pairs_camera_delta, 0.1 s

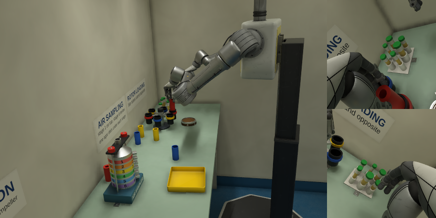R 188 -186 2084, 8 94 33, -95 -2 31, 64, tips 12 11 134, 26 91 136, 7 91 136, -11 43 71. L 59 -66 1913, 7 94 33, 53 24 -81, 28, tips 15 -28 134, 26 -72 135, 6 -72 135, -11 -47 60. Base. Camera 1589, -8 -94 -33

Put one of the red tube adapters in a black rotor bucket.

R: position x=+0 y=+0 z=+0 grip=-1 thumb thumb_x=+0 thumb_y=+0 thumb_z=+0 index index_x=+0 index_y=+0 index_z=+0 middle middle_x=+0 middle_y=+0 middle_z=+0 ring ring_x=+0 ring_y=+0 ring_z=-1 | L: position x=+1 y=+16 z=+5 rotation rx=+0.1 ry=+0.0 rz=-0.1 grip=-14 thumb thumb_x=-1 thumb_y=-19 thumb_z=-5 index index_x=-2 index_y=+10 index_z=-3 middle middle_x=+0 middle_y=+8 middle_z=-3 ring ring_x=+0 ring_y=+0 ring_z=+0 | base forward=+0 left=+0 turn_left=+0.0
